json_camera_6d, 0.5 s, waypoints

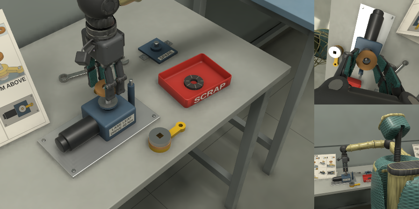R -119 -49 990, -2 70 71, -69 -53 50, 51. Camera 818, 2 -70 -71
{"arm": {"position": [-0.119, -0.049, 0.990], "rotation": [-0.722, 0.482, -0.497, -0.691, -0.526, 0.495], "gripper": 0.051}}

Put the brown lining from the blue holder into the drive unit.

{"arm": {"position": [-0.120, -0.040, 0.999], "rotation": [-0.722, 0.481, -0.497, -0.691, -0.525, 0.496], "gripper": 0.041}}
